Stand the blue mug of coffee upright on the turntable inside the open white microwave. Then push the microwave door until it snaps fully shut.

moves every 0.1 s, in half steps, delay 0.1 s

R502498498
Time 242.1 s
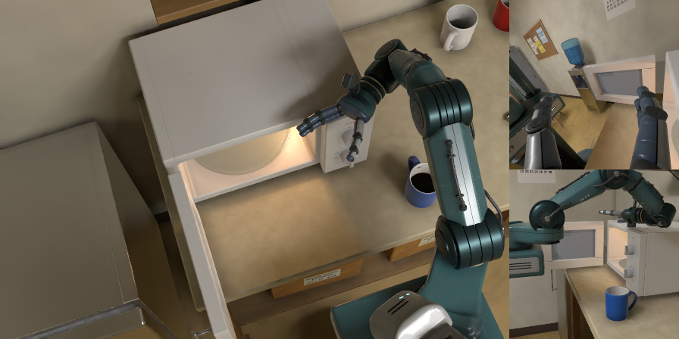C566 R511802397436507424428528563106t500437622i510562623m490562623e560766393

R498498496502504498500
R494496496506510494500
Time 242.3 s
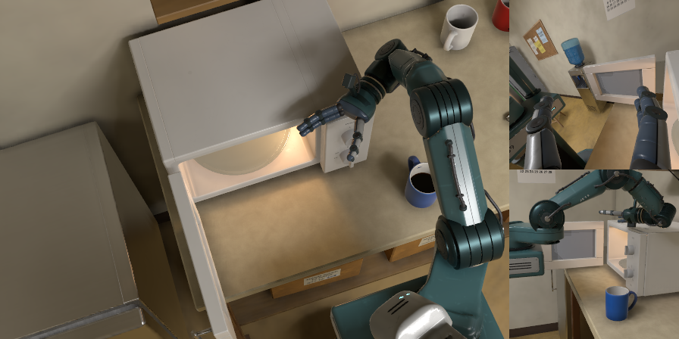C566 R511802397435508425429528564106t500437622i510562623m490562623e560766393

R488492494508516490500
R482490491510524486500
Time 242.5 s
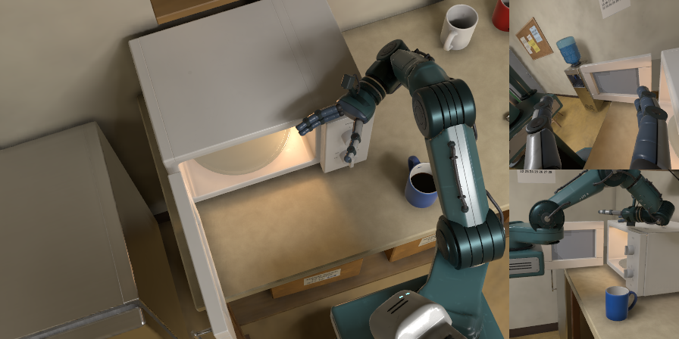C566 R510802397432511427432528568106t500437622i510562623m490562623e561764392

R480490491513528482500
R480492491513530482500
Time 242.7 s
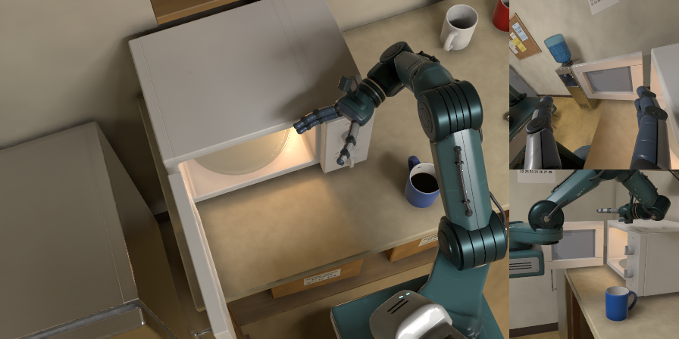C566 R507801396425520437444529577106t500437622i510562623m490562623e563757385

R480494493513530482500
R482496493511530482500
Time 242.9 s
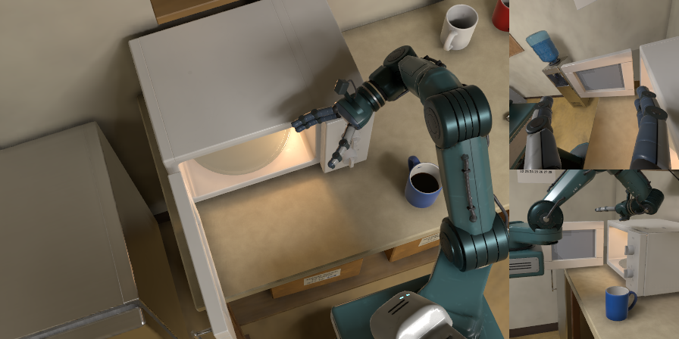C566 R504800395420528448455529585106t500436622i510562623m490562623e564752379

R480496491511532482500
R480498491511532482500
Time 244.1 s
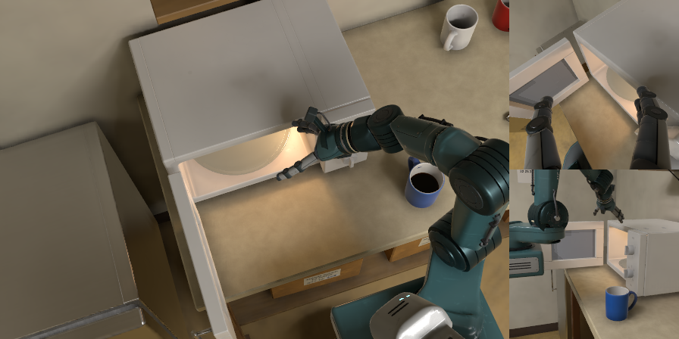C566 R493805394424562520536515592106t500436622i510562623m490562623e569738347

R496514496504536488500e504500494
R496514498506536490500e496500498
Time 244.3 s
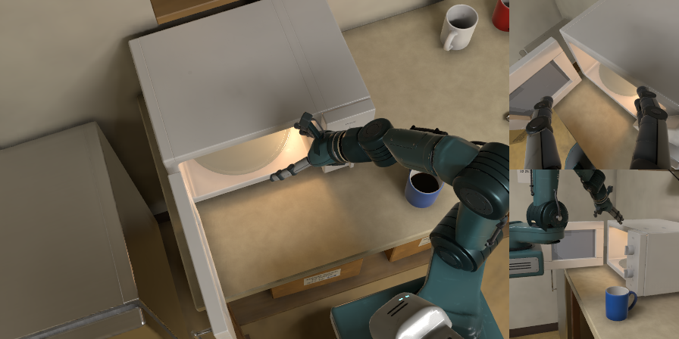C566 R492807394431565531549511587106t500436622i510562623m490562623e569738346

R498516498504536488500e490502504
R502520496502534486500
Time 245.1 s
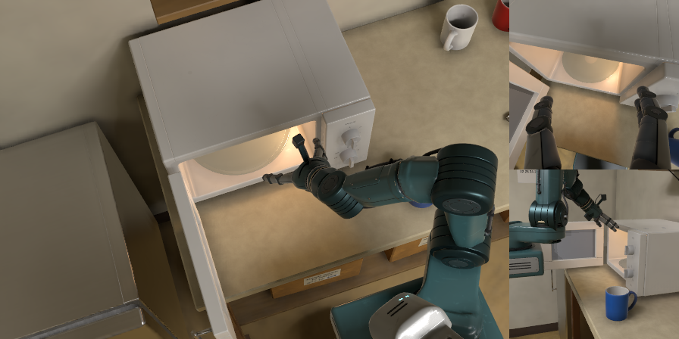C566 R495817392468569564588496548106t500436622i510562623m490562623e556739348

R528534491508536494500
R534538491510536494500
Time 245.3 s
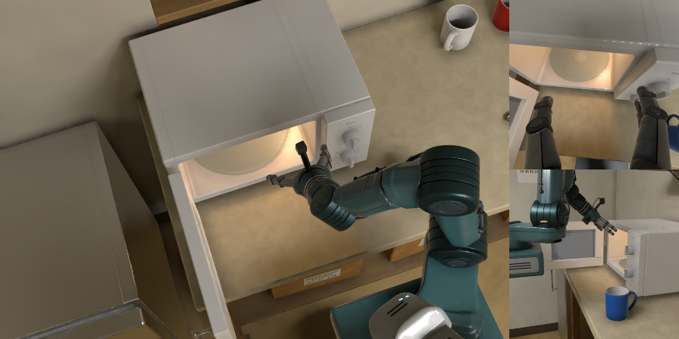C566 R498820392476568569592494539106t500436622i510562623m490562623e553740348

R540540489510536494500e442522492
R546542490510536494500e444526490
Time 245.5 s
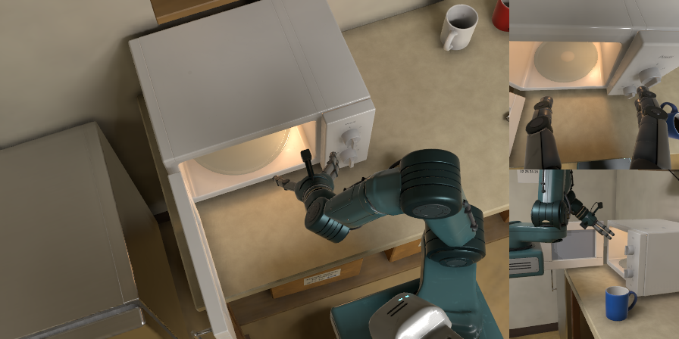C566 R503825391490565575597490522106t500436622i510562623m490562623e544743347

R552544490512536496500e442532488
R556546490514536496500
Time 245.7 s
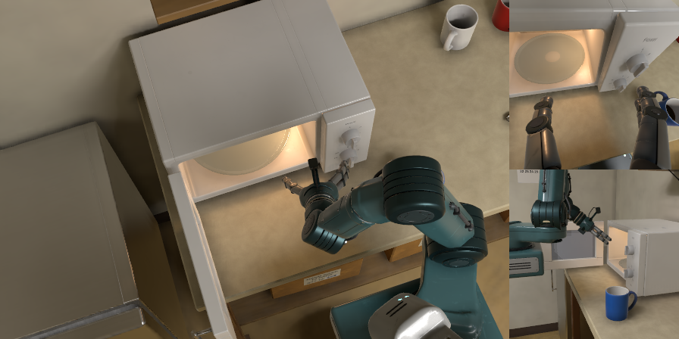C566 R508830390502561579599488508106t500436622i510562623m490562623e538746345

R562550490514534496500
R568552492514534496500
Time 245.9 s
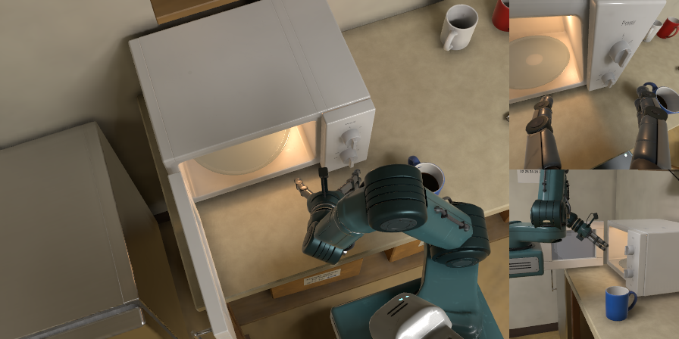C566 R515836389513557581599486494106t500436622i510562623m490562623e531751344

R574552494516534497500
R578552497516534499500
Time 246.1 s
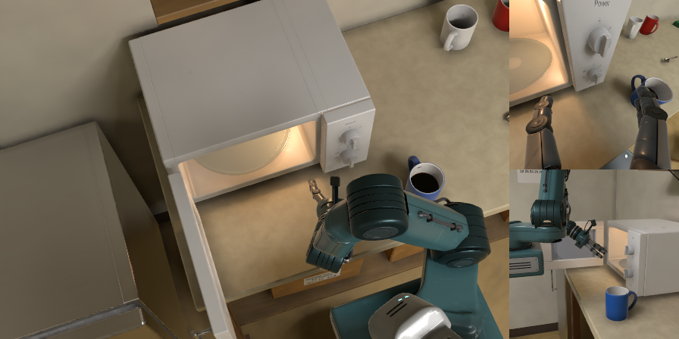C566 R523841388524551583597486480106t500436622i510562623m490562623e525757342

R578550499516532499500
R574546502516528499500
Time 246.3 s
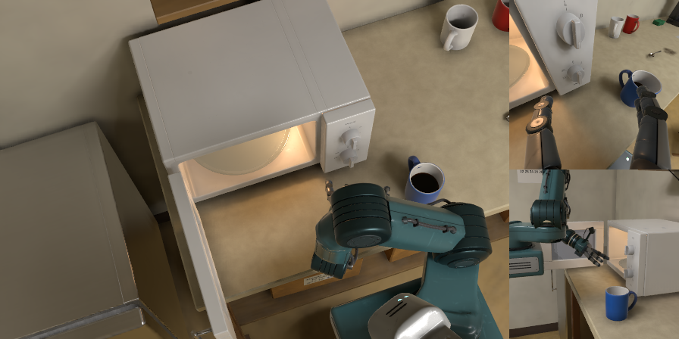C566 R532847388535545582594487468106t500436622i510562623m490562623e520764342

R562538504514522498500
R548530504510518498500
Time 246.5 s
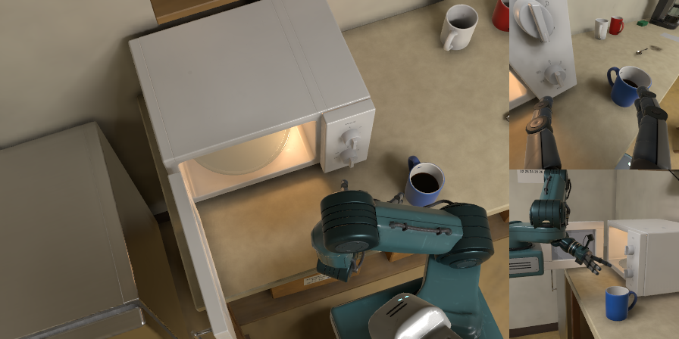C566 R539851389542540581590489459106t500436622i510562623m490562623e516771343

R530518503506512500500
R514506500
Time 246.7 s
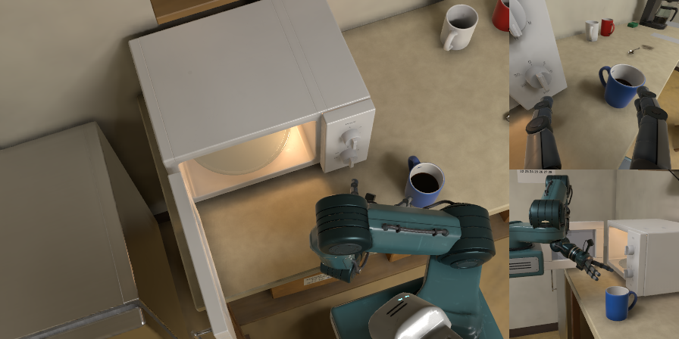C566 R543854389546538580588490454106t500436622i510562623m490562623e515775344

hold
hold
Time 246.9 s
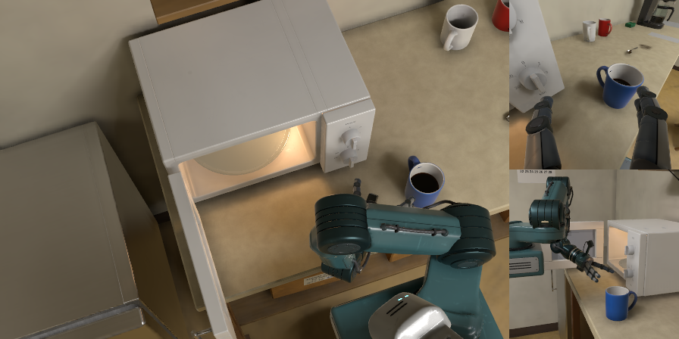C566 R543854389546538580588490454106t500436622i510562623m490562623e515775344

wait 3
R504498498
hold
hold
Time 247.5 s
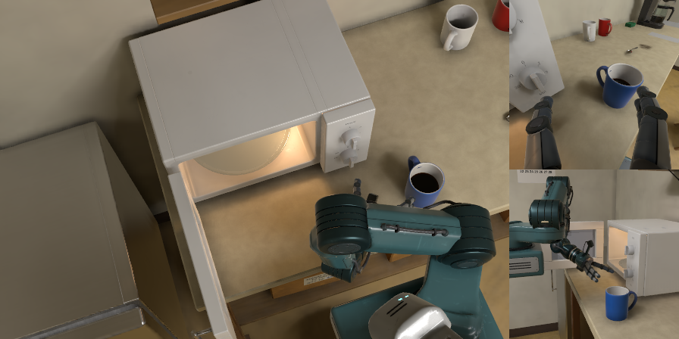C566 R543854389546538580588490454106t500436622i510562623m490562623e515775344

R506502500t500501500i500499500m500499500
R518508499504504500500t500505500i500495500m500495500
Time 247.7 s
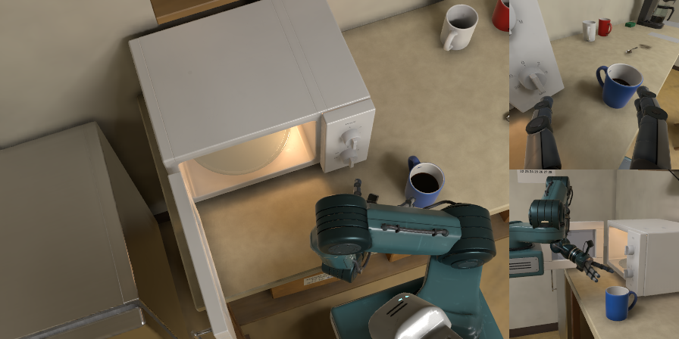C566 R543854389546538580588490454106t500436622i510562623m490562623e515775344

R532516495508510500500
R548526496512516500500t500505500i500496500m500496500
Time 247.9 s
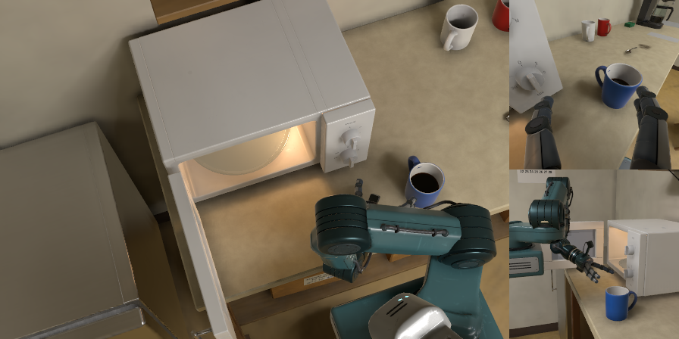C566 R546855389548536580587491452106t500439623i510559624m490559624e514778344

R558534498514520500500t500504500i500496500m500496500
R562538510514520500500t500508502i500494501m500494501
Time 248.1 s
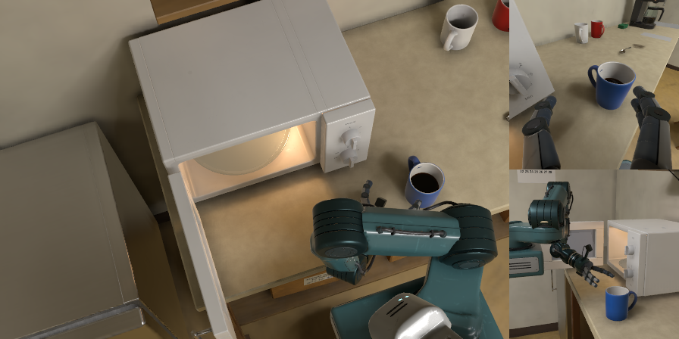C566 R551858389553532578584493446100t500442622i510557623m490557624e513785345

R559538522512518498500t500501500i500498500m500498500
R549534530510514498500t500509502i500493501m500493501
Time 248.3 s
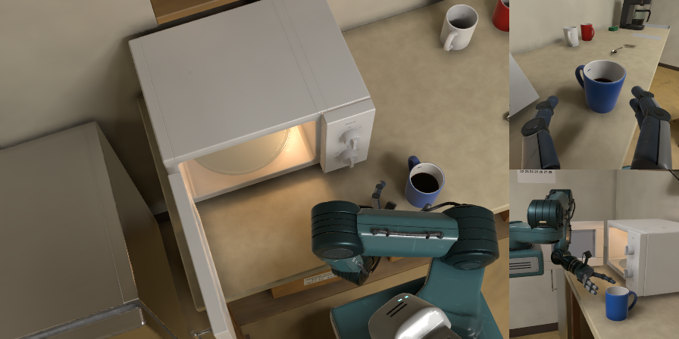C566 R558862390559528575579496439094t500446623i510554624m490554624e514792350

R539528533508510500500t500520502i500484502m500484502
R529520527506508500500t500502500i500498500m500498500
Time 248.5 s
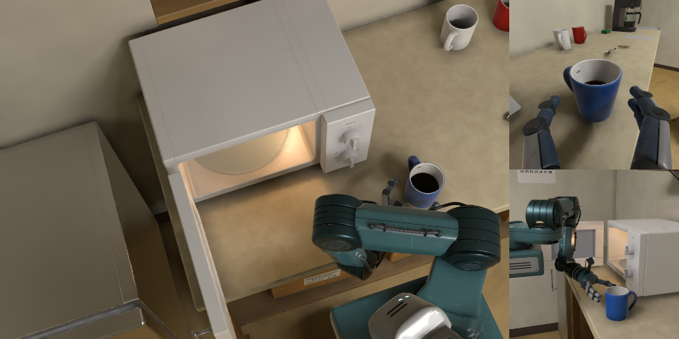C566 R563866394563525573576498435088t500449624i510551624m490551624e516797356

R519512519504504500500t500492498i500506499m500506499
R512506508t500486497
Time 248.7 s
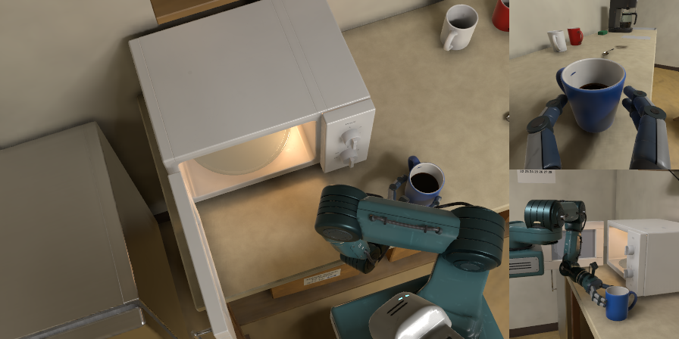C566 R566868397565523572574499433076t500455625i510546625m490546625e518799359

hold
Rt500497499i500503499m500503499
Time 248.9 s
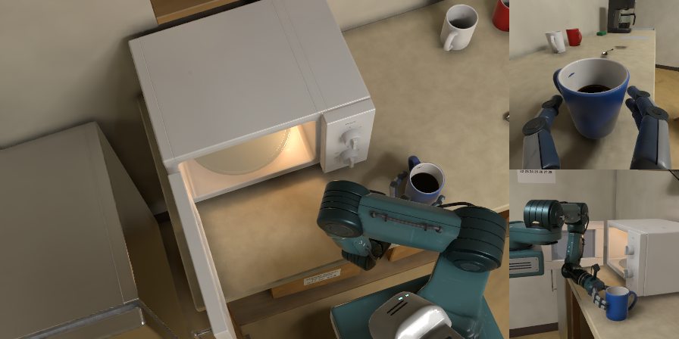C566 R567869398565523572574500433093t500445623i510553624m490553624e518800360

hold
Rt500507500i500497499m500497499
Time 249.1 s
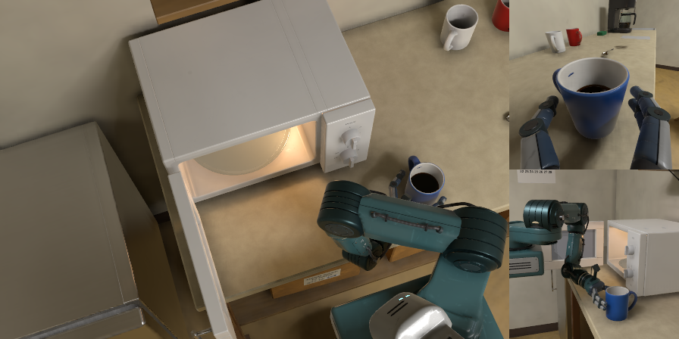C566 R566869398565523572574500433096t500444622i510554624m490554624e518800360

Rt500515500i500489500m500489500
Rt500512500i500489500m500489500
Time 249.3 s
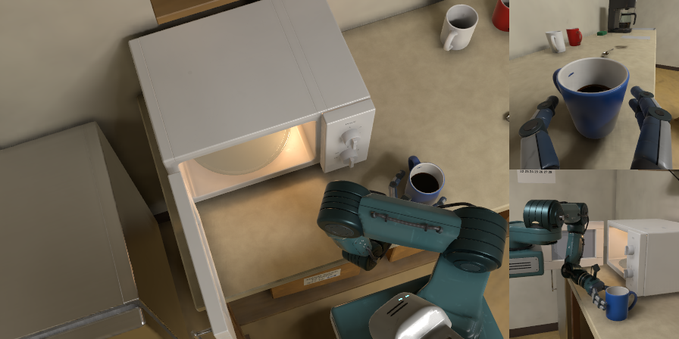C566 R566869398565523572574500433091t500447622i510553623m490553623e518800360

Rt500508500i500488500m500488500
Rt500504500i500489500m500489500
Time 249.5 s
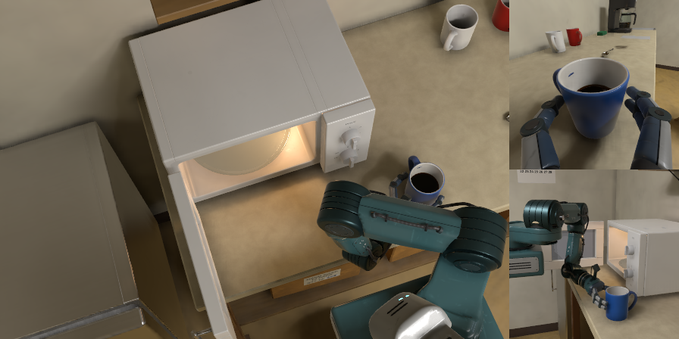C566 R566869398565523572574500433075t500456622i510545623m490545623e518800360

Rt500498501i500496500m500497500
Rt500514501i500486500m500488500
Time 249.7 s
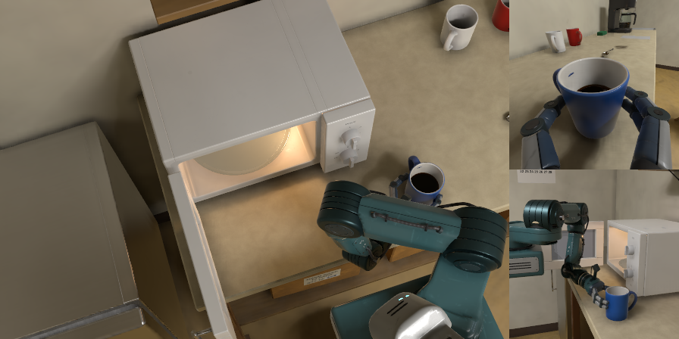C566 R566869397565523572574500433072t500456623i510543623m490541623e518800360

Rt500531496i500476498m500478498
R502498500t500536494i500473497m500474497
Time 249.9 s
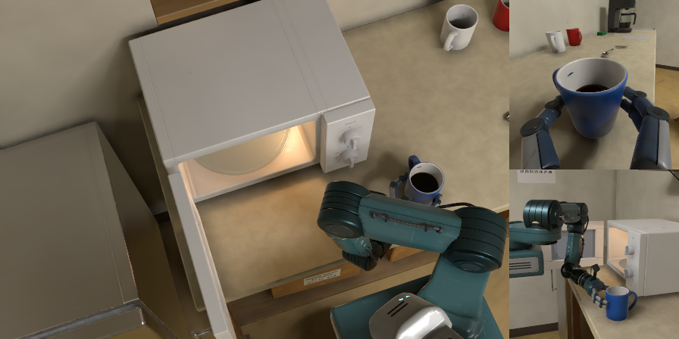C566 R566869397565523572574500433070t500456623i510541623m490540623e518800360

R502488500t500536492i500468494m500470494
R498478498502500500500t500539489i500467493m500469493
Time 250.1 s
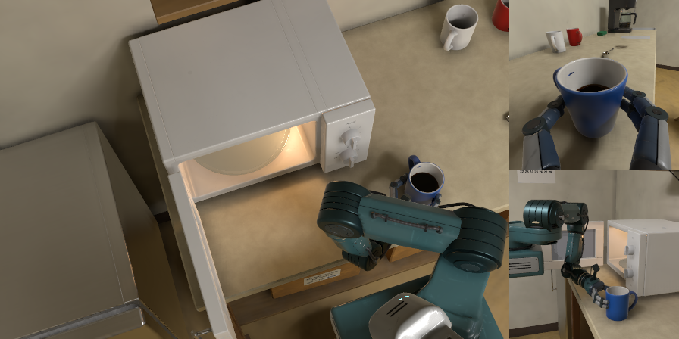C566 R566868398565523572574500433068t500457623i510541623m490539623e518798360

R486476490
R469480481502496500500
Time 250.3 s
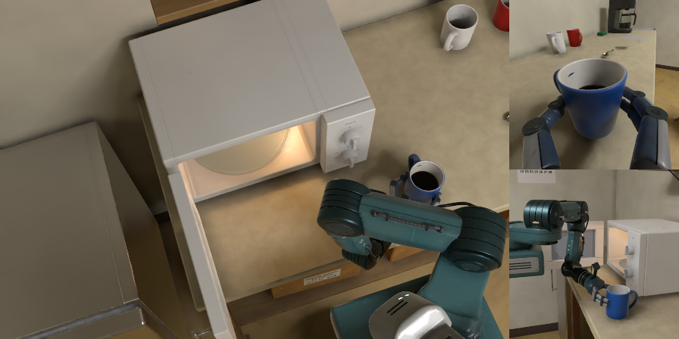C566 R566866397565523572574500433068t500457623i510541623m490539623e517796358

R451476470500492500500
R435470464500490498500
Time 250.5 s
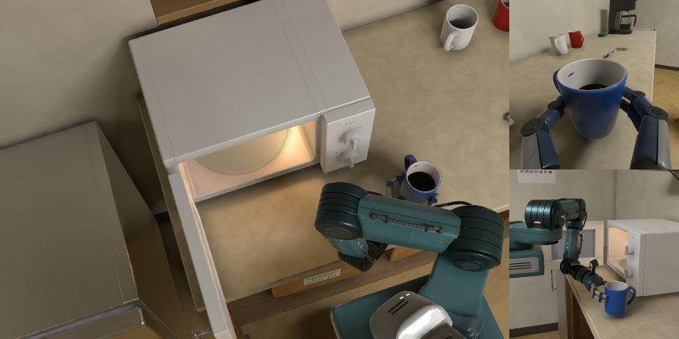C566 R561864395564523574576500435068t500457622i510541623m490539623e514794353

R425470462502488500500
R419474461502488500500
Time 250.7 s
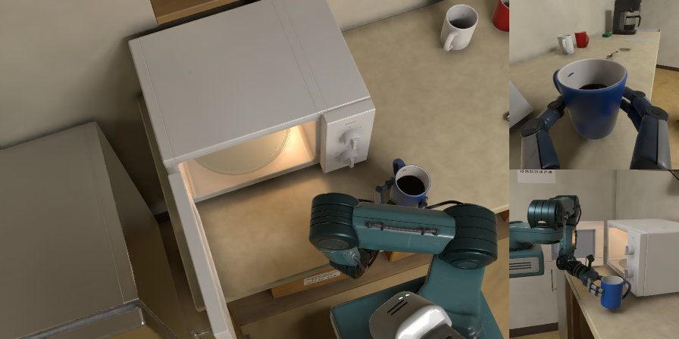C566 R553861391560523576578500438068t500457622i510541623m490539623e510790346

R415476465500486500500
R413478473500484500500
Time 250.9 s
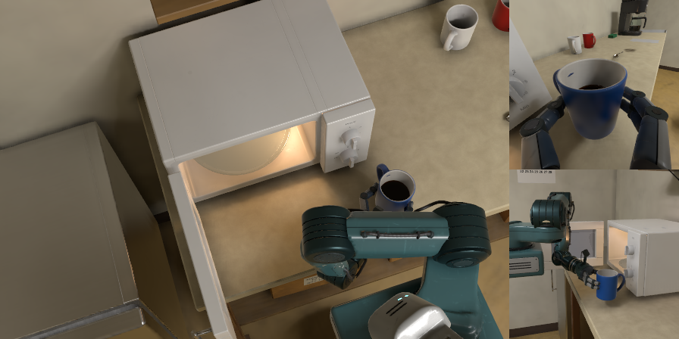C566 R543858387556523579581500442068t500457622i510541623m490539623e507787340

R410480487502482500500
R408484503502480500500
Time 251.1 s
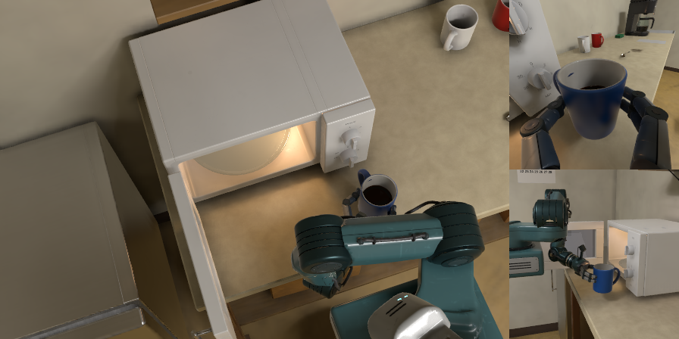C566 R533856384551523583585500447068t500457622i510541623m490539623e505785337

R409486517500480500500e492494506
R415486529500480500500
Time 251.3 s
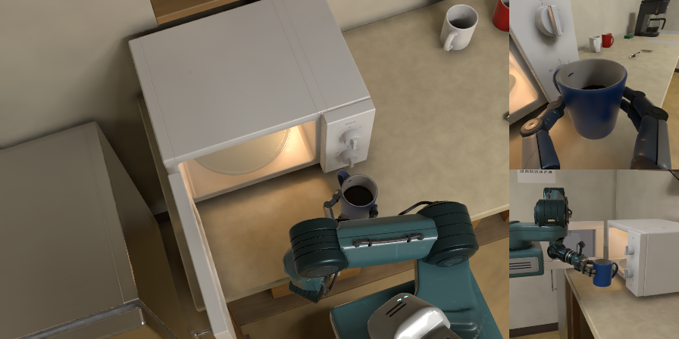C566 R522854385545523586589500454068t500457622i510540623m490539623e504784338

R423488539502480500500
R427492542502482500500
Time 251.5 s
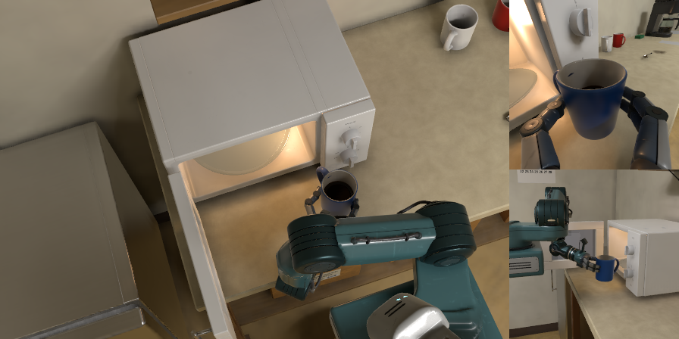C566 R513853389539523589592500460068t500457622i510540623m490539623e503784340

R437494540502484500500
R451494536502486502500
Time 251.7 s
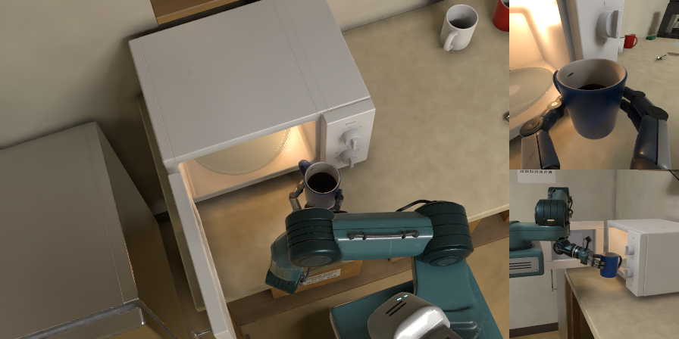C566 R504853394533523591594500466068t500457622i510540623m490539623e502785343

R465496529500488502500
R475496521500492500500
